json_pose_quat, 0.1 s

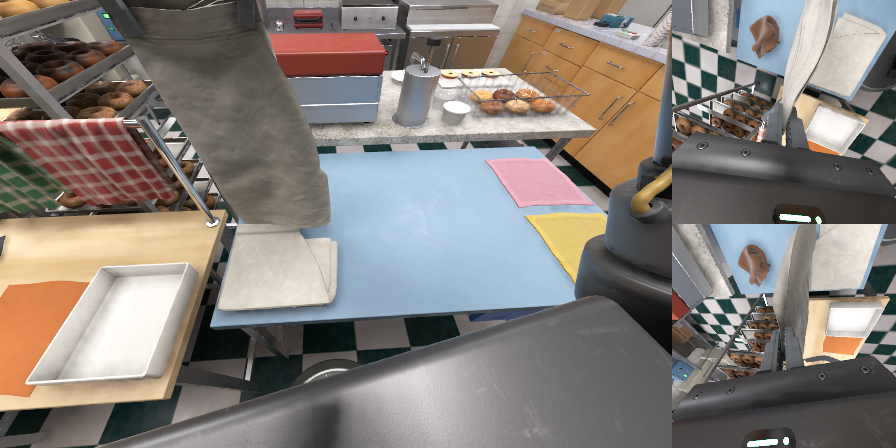R 561 -3 1363, 29 24 -92, -95 11 -27, 6. L 580 150 1355, 27 -9 -96, -95 11 -28, 7. Base. Head -14 52. Camera 123 -19 1423, 60 -15 -78, -25 -97 0
{"right": {"position": [0.561, -0.003, 1.363], "rotation": [0.194, -0.666, 0.720, -0.012], "gripper": 0.006}, "left": {"position": [0.580, 0.150, 1.355], "rotation": [0.072, -0.654, 0.743, -0.123], "gripper": 0.007}, "base": [0.000, 0.000, 0.000], "head": [-0.250, 0.902]}

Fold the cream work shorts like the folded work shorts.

{"right": {"position": [0.552, 0.004, 1.359], "rotation": [0.193, -0.654, 0.731, -0.015]}, "left": {"position": [0.576, 0.157, 1.352], "rotation": [0.070, -0.644, 0.751, -0.124]}}
